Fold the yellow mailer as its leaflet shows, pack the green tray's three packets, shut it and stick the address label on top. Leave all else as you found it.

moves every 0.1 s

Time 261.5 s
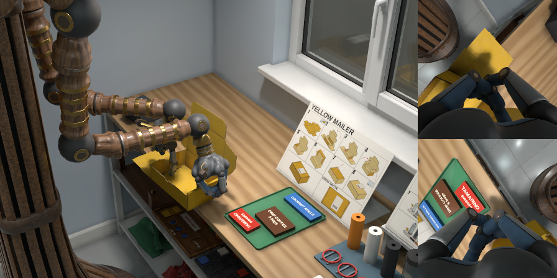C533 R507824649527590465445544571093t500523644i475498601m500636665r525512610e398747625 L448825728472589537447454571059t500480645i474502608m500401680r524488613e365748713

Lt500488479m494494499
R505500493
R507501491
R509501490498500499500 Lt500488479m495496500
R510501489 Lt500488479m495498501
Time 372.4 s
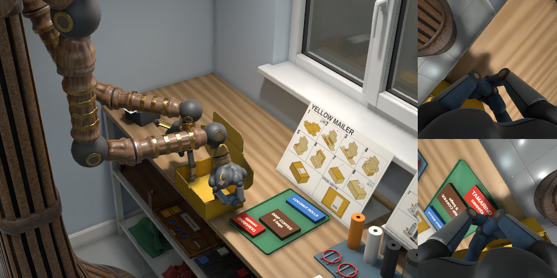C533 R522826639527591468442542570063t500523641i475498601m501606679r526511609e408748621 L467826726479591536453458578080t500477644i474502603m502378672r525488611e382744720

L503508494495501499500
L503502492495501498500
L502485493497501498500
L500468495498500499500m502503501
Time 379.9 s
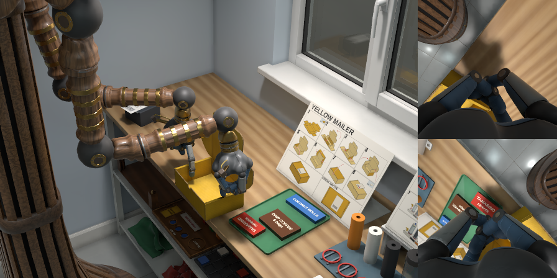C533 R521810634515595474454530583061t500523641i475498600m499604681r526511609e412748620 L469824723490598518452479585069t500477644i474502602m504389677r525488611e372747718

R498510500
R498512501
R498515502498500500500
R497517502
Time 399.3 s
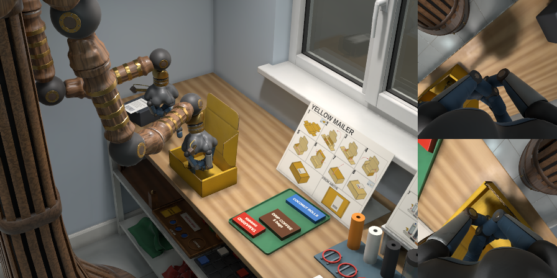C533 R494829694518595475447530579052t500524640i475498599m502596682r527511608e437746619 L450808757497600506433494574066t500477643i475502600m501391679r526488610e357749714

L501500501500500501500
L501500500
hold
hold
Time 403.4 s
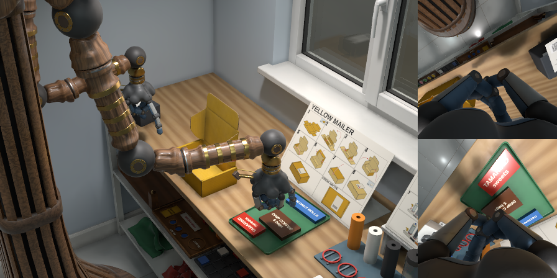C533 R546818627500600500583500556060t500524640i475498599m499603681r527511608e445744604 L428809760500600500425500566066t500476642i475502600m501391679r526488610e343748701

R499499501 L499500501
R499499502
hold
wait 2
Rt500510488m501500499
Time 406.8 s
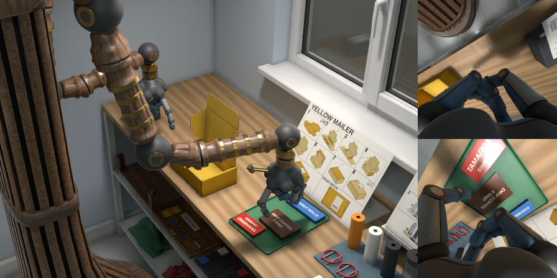C533 R558817636500600500582500557102t500438678i475496611m500560679r525511614e456744612 L440809769500600500425500566066t500476643i475502600m501391679r526488610e354748709

R500505500t500501500
R502514500
R502522500500501500500
R501527499
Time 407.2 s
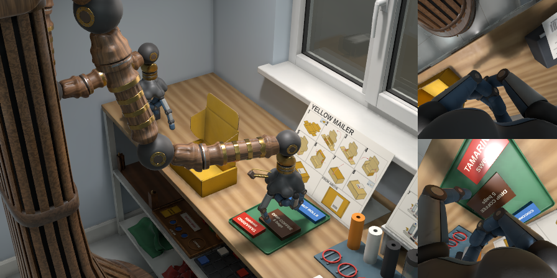C533 R559825636500600500583500556100t500440677i474496612m500560679r525511614e458744612 L440809769500600500425500566066t500476643i475502600m501391679r526488610e354748709

R500525499 L499499500
R499519499
R499515500
R499514500
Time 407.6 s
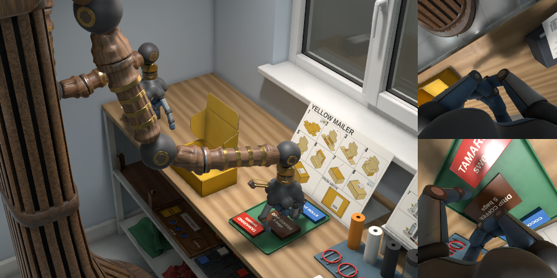C533 R559834635500600500583500556100t500440677i474496612m500560679r525511614e460743612 L440809769500600500425500566066t500476642i475502600m501391679r526488610e354748709

R499509500
R499503500
hold
hold
hold
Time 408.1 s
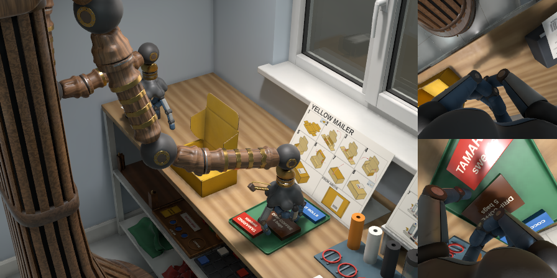C533 R559836635500600500583500556100t500440677i474496612m500560679r525511614e460743612 L440809769500600500425500566066t500476642i475502600m501391679r526488610e354748709

hold
hold
R499498500
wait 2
Rt500505499m500495500
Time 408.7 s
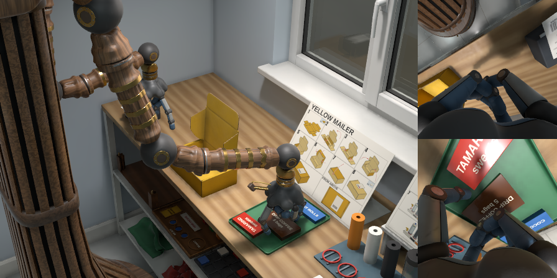C533 R560836635500600500583500556100t500440677i474496612m500560679r525511614e460743612 L440809769500600500425500566066t500476642i475502600m501391679r526488610e354748709

R499499501t500510500m500496501
hold
Rt500509500m500496501
Rt500509499m500495500
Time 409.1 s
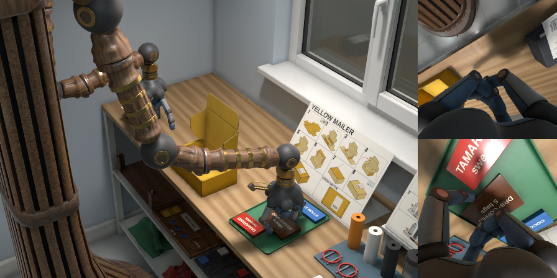C533 R560836635500600500583500556086t500450677i474496612m500556680r525511614e460743612 L440809769500600500425500566066t500476642i475502600m501391679r526488610e354748709

Rt500510499m500494500
Rt500510498m500494500
Rt500512497
Rt500513496
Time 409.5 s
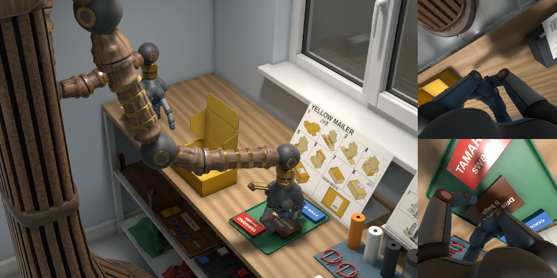C533 R560836635500600500583500556080t500456677i474496612m500556681r525511614e460743612 L440809769500600500425500566066t500476642i475502600m501391679r526488610e354748709

Rt500513496
hold
Rt500506498
hold
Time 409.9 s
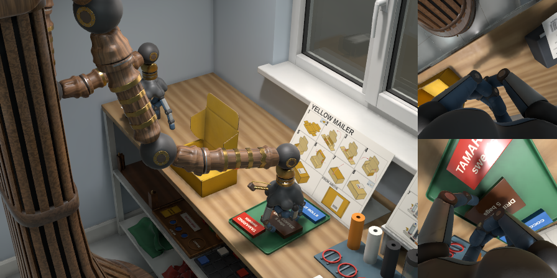C533 R560836635500600500583500556079t500460677i474496612m500559682r525511614e460743612 L440809769500600500425500566066t500476643i475502600m501391679r526488610e354748709

hold
Re501500505
hold
Re500500508
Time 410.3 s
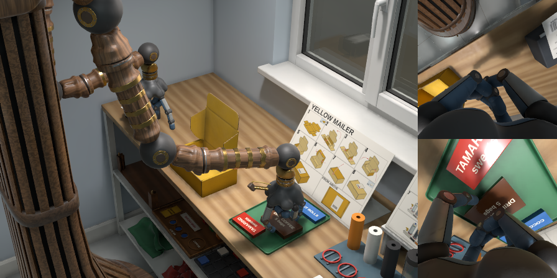C533 R560836636500600500583500556079t500460677i474496612m500559681r525511614e460744613 L440809769500600500425500566066t500476643i475502600m501391679r526488610e354748709

hold
Re500500509
hold
Re501500508
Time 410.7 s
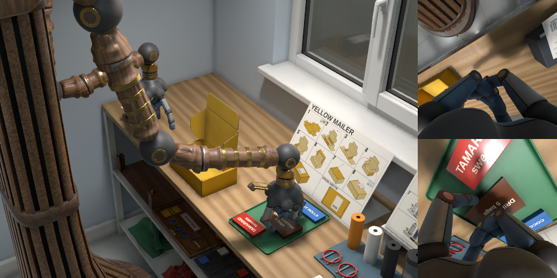C533 R560836636500600500583500556079t500460677i474496612m500559681r525511614e459744616 L440809769500600500425500566066t500476642i475502600m501391679r526488610e354748709

hold
Re501500507
hold
Re501499508
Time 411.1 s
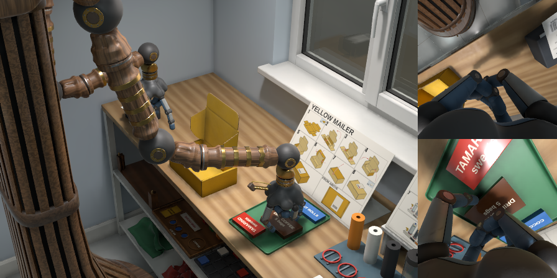C533 R560836636500600500583499556079t500460677i474496612m500559681r525511614e458744619 L440809769500600500425500566066t500476642i475502600m501391679r526488610e354748709

hold
Re502499507
R499498499
R499489500
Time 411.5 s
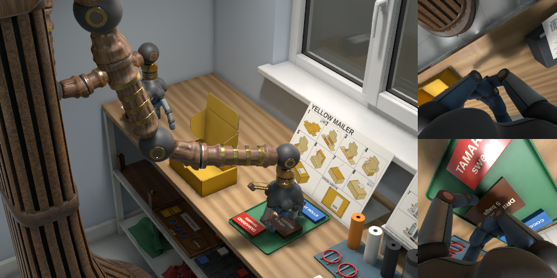C533 R560836636500600500583500556079t500460677i474496612m500559682r525511614e458744622 L440809769500600500425500566066t500476642i475502600m501391679r526488610e354748709

R499477499
R499463500
R496453501500498500500
R483458507500488500500
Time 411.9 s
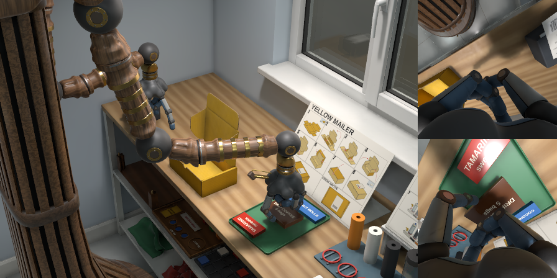C533 R559821635501600500582499557079t500460677i474496612m500559682r525511614e455745622 L440809769500600500425500566066t500476643i475502600m501391679r526488610e354748709

R467470514500475499500
R457484519499468499500
R453493521499465499500
R452498522500464499500
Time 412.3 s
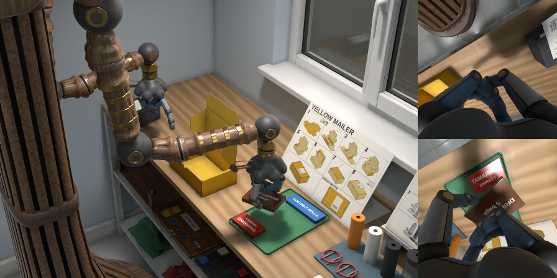C533 R542813642503600500550499587079t500460677i474496612m500559682r525511614e438748621 L440809769500600500425500566066t500476643i475502600m501391679r526488610e354748709

R453499522500464499500
R453499522499464499500 Li501498509
R453498523500465498500
R452498523500465499500e462498488
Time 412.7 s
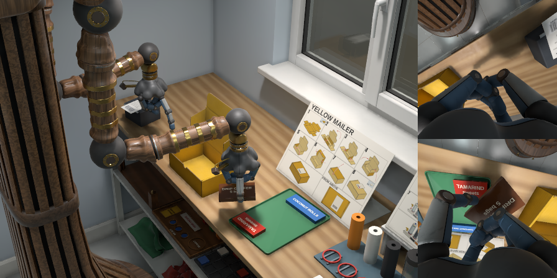C533 R522812652505600501497499600079t500460677i474496612m500559682r525511614e419748619 L440809769500600500425500566066t500476642i475502600m501391679r526488610e355748709

R451499523500465499500
R452499529500468499500
R455499536500473499500 Li501498508
R462499545500483500500 Li500498508
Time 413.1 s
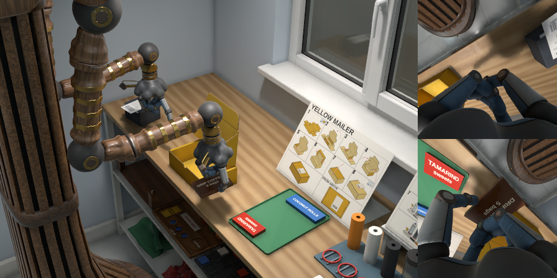C533 R501812665506600504450500587079t500460677i474496612m500559682r525511614e406747613 L440809769500600500425500566066t500476642i475502600m501391679r526489609e355748710

R469499551500493500500
R474500555
R477500557
R488499557
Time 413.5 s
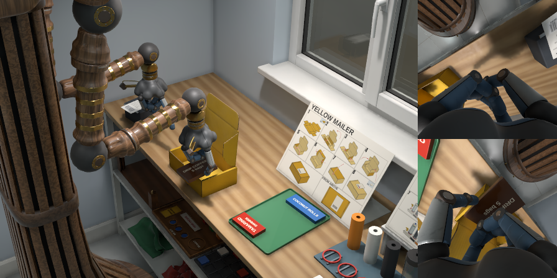C533 R489812689507600503445501583079t500460677i474496612m500559682r525511614e410748614 L440809769500600500425500566066t500476642i475502600m501391679r526489609e355748710

R500500556
R514506548
R524514538
R519527521
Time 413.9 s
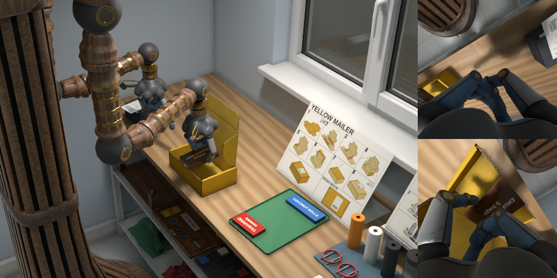C533 R493815711506600503445501583079t500460677i474496612m500559682r525511614e428749624 L440809769500600500425500566066t500476643i475502600m501391679r526488609e355748710

R507537506
R500537498
R500531497
R500524498
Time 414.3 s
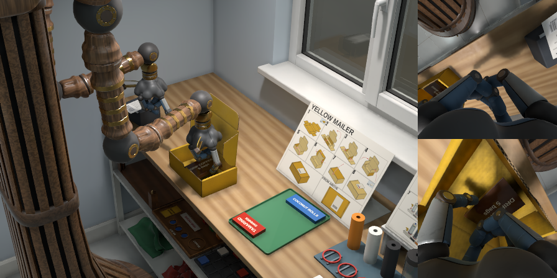C533 R495831713506600503445501583079t500460677i474496612m500559682r525511614e431748626 L440809769500600500425500566066t500476643i475502600m501391679r526488609e354748709

R501517499
R501509499
hold
hold
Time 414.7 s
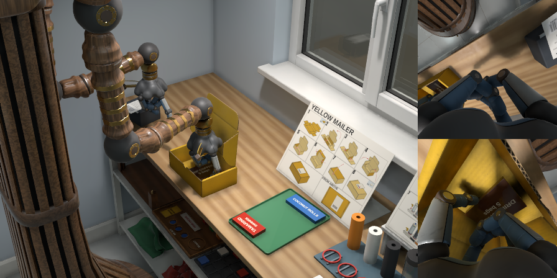C533 R495836713506600504445500583079t500460677i474496612m500559682r525511614e431748626 L440809769500600500425500566066t500476642i475502600m501391679r526488609e355748709

hold
hold
hold
R500500499
hold
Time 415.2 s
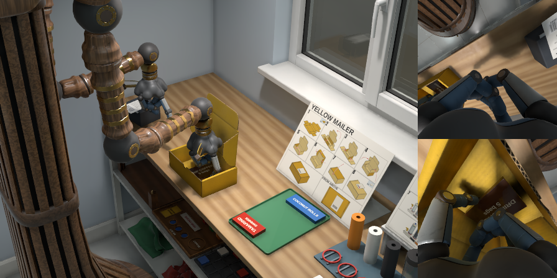C533 R495836713506600504445500583079t500460677i474496612m500559682r525511614e431748626 L440809769500600500425500566066t500476642i475502600m501391679r526488609e355748709

R500500498
hold
hold
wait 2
Rt500492500m500505500
